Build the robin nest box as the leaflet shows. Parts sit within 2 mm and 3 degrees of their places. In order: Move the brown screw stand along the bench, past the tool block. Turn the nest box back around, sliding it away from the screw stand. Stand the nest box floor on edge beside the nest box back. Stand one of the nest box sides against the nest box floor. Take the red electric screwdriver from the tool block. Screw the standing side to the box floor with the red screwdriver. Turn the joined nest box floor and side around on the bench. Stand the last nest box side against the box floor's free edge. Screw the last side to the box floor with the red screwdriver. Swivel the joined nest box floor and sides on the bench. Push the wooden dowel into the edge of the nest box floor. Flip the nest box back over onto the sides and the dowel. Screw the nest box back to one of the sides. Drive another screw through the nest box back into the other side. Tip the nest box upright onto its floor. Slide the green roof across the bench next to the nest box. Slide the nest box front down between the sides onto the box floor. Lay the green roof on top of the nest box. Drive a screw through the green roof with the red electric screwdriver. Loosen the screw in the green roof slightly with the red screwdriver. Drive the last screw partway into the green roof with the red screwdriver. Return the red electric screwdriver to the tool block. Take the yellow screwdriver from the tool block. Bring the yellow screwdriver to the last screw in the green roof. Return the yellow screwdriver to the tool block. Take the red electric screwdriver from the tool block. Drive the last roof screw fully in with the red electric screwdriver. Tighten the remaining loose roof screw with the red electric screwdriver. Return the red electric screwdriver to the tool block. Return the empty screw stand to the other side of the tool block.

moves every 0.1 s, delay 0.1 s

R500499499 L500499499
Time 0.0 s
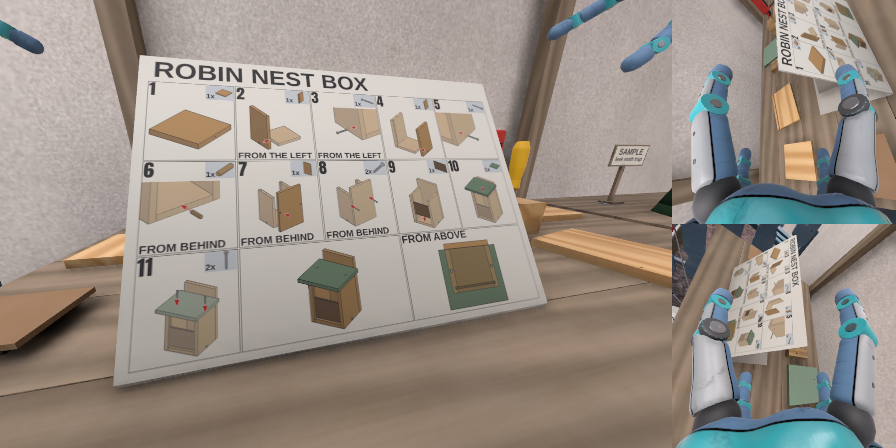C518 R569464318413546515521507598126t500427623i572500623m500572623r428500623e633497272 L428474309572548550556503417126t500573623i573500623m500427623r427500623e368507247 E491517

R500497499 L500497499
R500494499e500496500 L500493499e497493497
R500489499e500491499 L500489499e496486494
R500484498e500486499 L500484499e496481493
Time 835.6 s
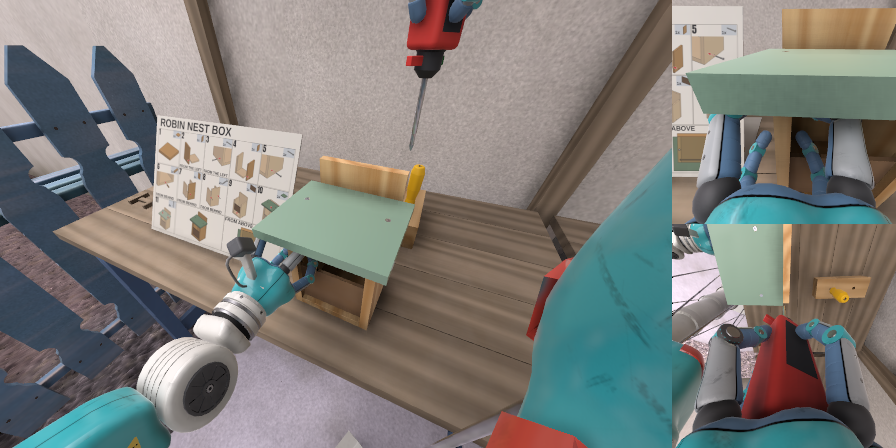C539 R530494333501600498597500526035t500475622i526500622m500524622r477500622e603450328 L485567318540500591564429472046t500530623i530500623m500470623r471500623e430537211 E458538

R524503543500519500500 L491498480
R523504545500519500500 L490497477
R523506545501518500500 L489496473
R522507546501518500500 L487493470
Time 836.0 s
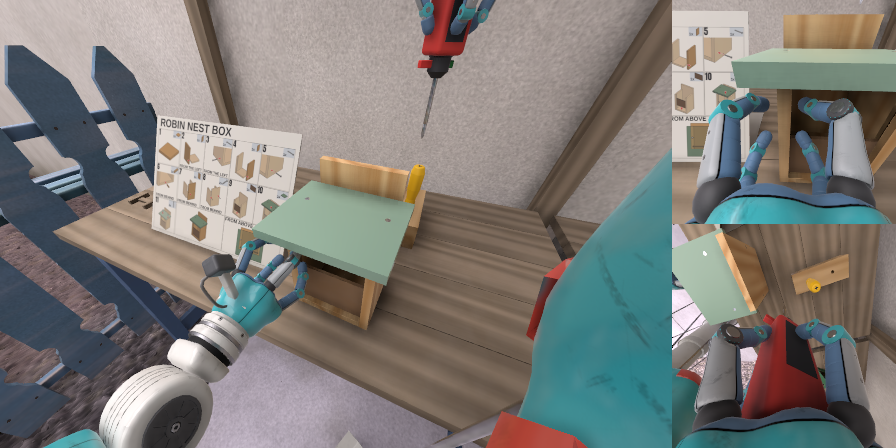C539 R541497351500600498600500498035t500475622i526500622m500524622r477500622e607449324 L481566310540500591564429472046t500530623i530500623m500471623r471500623e424540201 E458538

R522508548500518500500 L485489466
R521510548500517500500 L484487465
R520512545501516500500 L486487468
R518517540501514500500 L489488474
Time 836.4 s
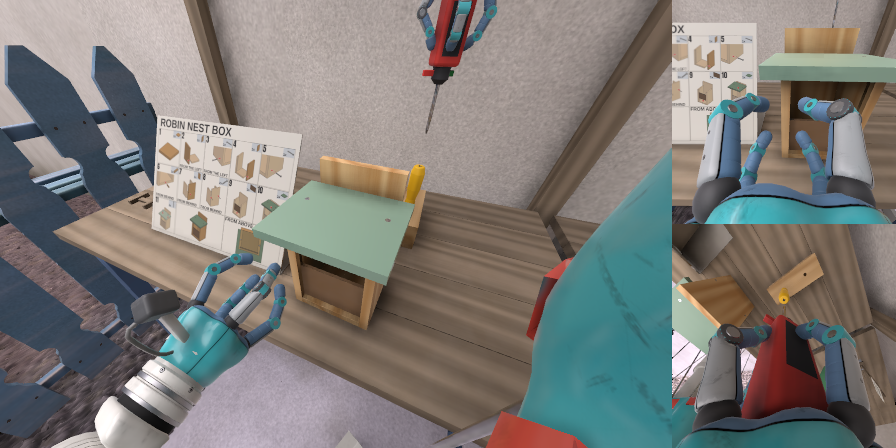C539 R551502372500600497596499472035t500475622i526500622m500524622r477500622e606453326 L474562296540501592564429472046t500530623i530500623m500471623r471500623e418542184 E458538

R514525532501511500500e492510509 L492491481
R509533521501508500500 L495494488
R504540511501504500500
R502544505500502500500 L500498498
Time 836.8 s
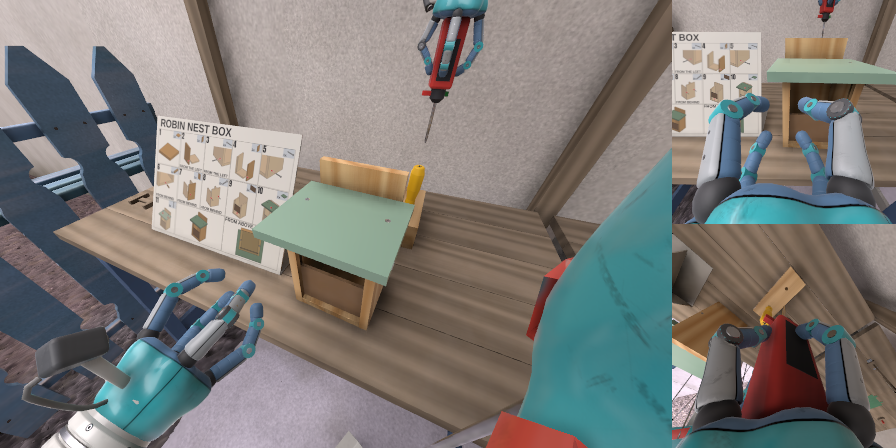C539 R556515384500600498591499458035t500475622i526500622m500524622r477500622e603458329 L470559289540500591564429472046t500530623i530500623m500471623r471500623e415541178 E458538

R500541502
R500535500
R500529498
R500523498
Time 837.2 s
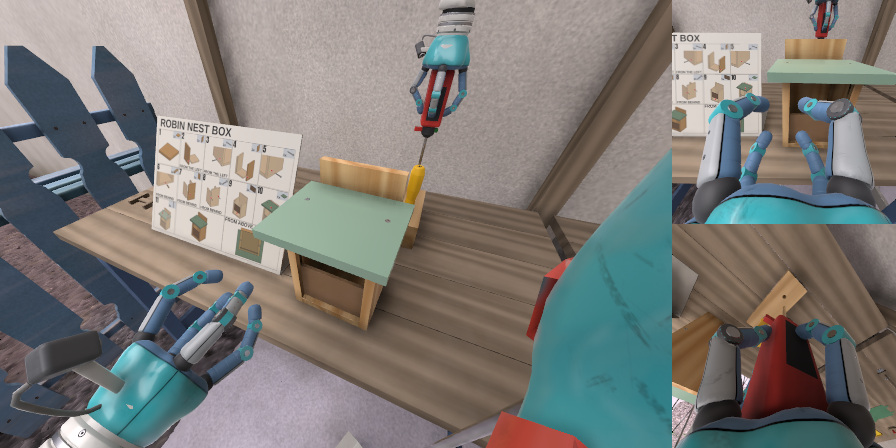C539 R557532385500600498590499457035t500475622i526500622m500524622r477500622e602464331 L470559289540500591564429472046t500530623i530500623m500471623r471500623e415541178 E458538

R500518499
R500513500
R500508499
R500503499
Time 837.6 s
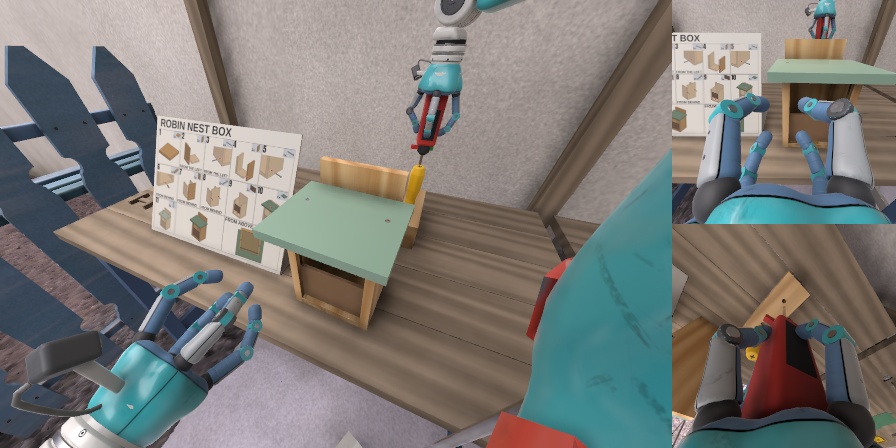C539 R556540385500600498590499457035t500475622i526500622m500524622r477500622e601467332 L470559289540500591564429472046t500530623i530500623m500471623r471500623e415541178 E458538

R500500499
hold
hold
R501500499
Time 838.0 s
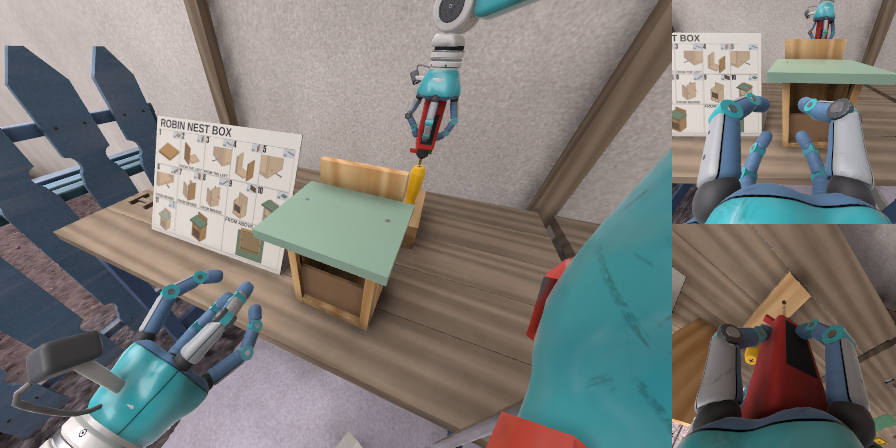C539 R556542385500600498590499457035t500475622i526500622m500524622r477500622e601467332 L470559289540500591564429472046t500530623i530500623m500471623r471500623e415541178 E458538

R501504498501502500500
R499509498501503499500
R498511498501504499500
R499510499
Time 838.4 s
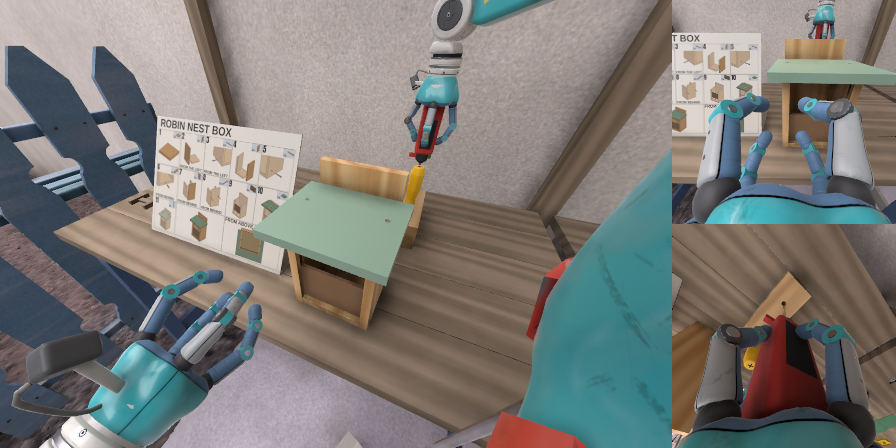C539 R556545384501600499589499454035t500475622i526500622m500524622r477500622e601468332 L470559289540500591564429472046t500530623i530500623m500471623r471500623e415541178 E458538

R501508499500501500500
R501506499
R500506499
R500507499
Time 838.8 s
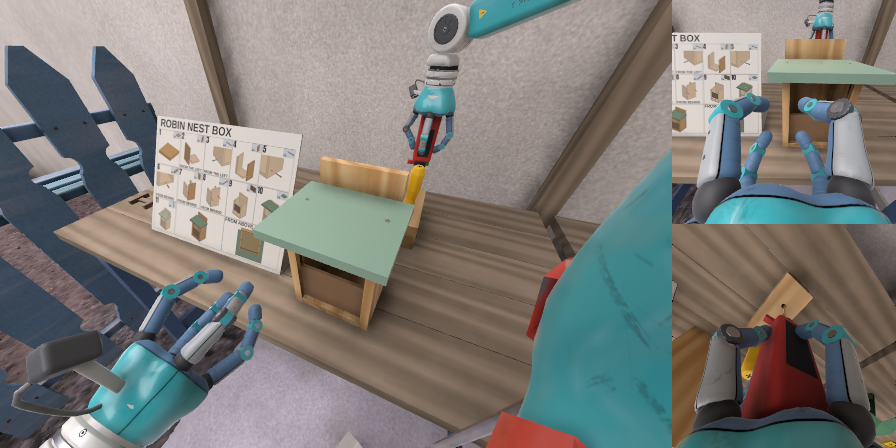C539 R556550384501600499588499453035t500475622i526500622m500524622r477500622e600471333 L470559289540500591564429472046t500530623i530500623m500471623r471500623e415541178 E458538

R500508500
R501510500
R501511500
R500512499
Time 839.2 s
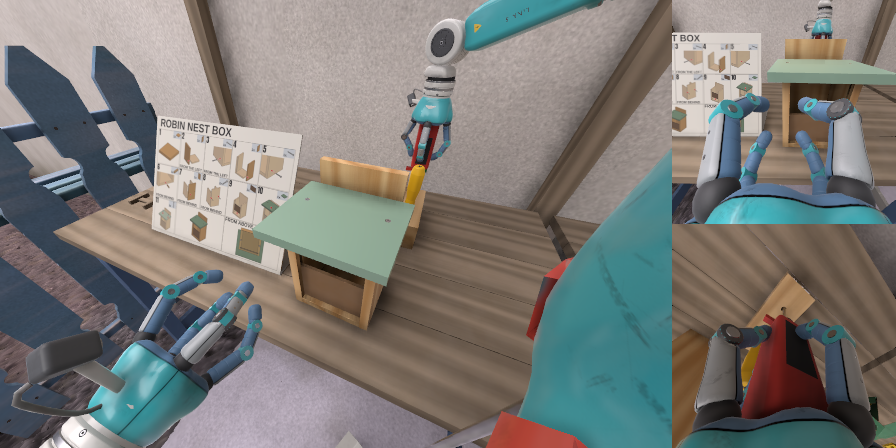C539 R556555384501600499588499453035t500475622i526500622m500524622r477500622e599474333 L470559289540500591564429472046t500530623i530500623m500471623r471500623e415541178 E458538

R500512499
R500512499
R500511499
R500509499
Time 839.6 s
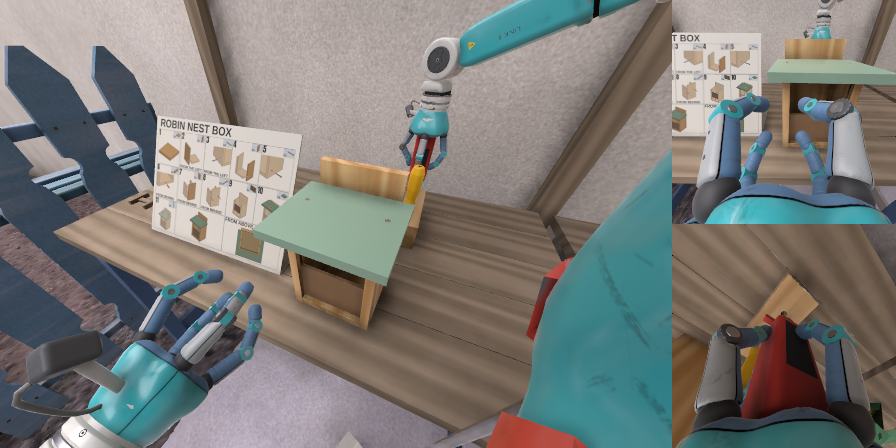C539 R556561384501600499588499453035t500475622i526500622m500524622r477500622e598477334 L470559289540500591564429472046t500530623i530500623m500471623r471500623e415541178 E458538

R501505500
R501501500
hold
hold
